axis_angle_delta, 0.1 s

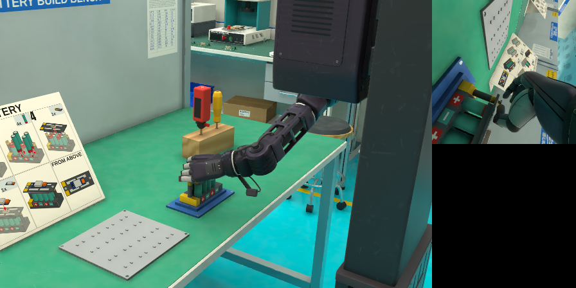R 410 -102 87, 84 -33 -44, 39 92 6, 6, tips 15 26 91, 15 53 91, 5 37 62, -9 34 55, -19 34 47. Base. Camera -261 820 605, 51 -79 -35, -83 -55 3

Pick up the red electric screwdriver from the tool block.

position: 0.0 0.0 0.1; gripper: 0.6; thumb: 0.0 0.0 0.0; index: 0.0 -0.1 0.0; middle: 0.0 0.0 0.0; ring: 0.0 0.0 0.0; little: 0.1 0.0 0.1
base: 0.0 0.0 0.0
